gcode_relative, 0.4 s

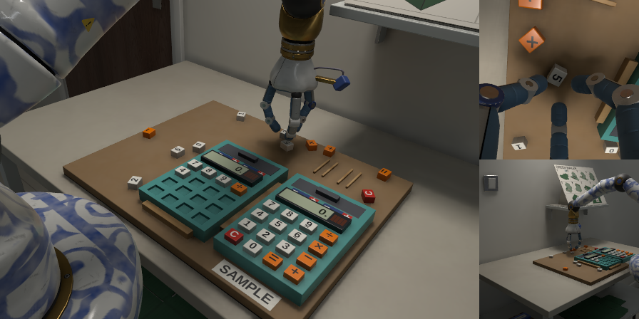R 637 36 868, -1 0 -100, -96 29 0, 28, tips 0 -22 147, 19 12 146, -19 11 147. Base. Camera 17 -328 1252, 66 51 -55, 64 -77 5

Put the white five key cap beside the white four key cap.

G91 G1 X0.8 Y-0.1 Z-5.0 A-0.3 B0.0 C0.3 S28.7
